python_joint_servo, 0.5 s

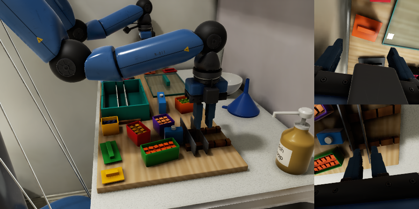R joints 8 27 78 0 -105 82, 589 -283 98, 0 0 -100, 100 0 0, 21. L joints 18 20 90 0 -110 -18, 529 357 107, 0 0 -100, 0 -100 0, 94. Torso joints 831. Base. Camera 370 -827 445, 16 88 -45, 98 -18 -2
right.servo_j([0.132, 0.471, 1.353, 0.001, -1.828, 1.439])
right.gripper.move(0.021)
left.servo_j([0.306, 0.351, 1.569, 0.000, -1.920, -0.306])
left.gripper.move(0.094)
torso.move(0.831)
base.move(0.000, 0.000, 0.000)

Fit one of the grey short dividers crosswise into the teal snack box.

right.servo_j([0.131, 0.468, 1.340, -0.001, -1.808, 1.440])
